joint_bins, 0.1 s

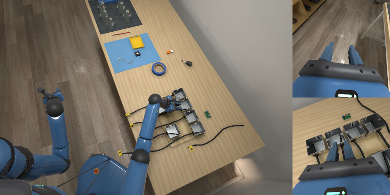R joints -17 39 65 -47 -84 -117, 737 -188 100, 47 -62 -63, -78 -63 4, 22. L joints 29 -5 141 -29 -87 -156, 378 506 162, 35 74 -57, 91 -42 0, 48. Torso joints 586. Base. Camera 278 -146 1048, 38 17 -91, 51 -86 6

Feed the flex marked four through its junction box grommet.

128 128 130 128 127 127 59 128 128 128 128 128 128 131 128 128 128 128
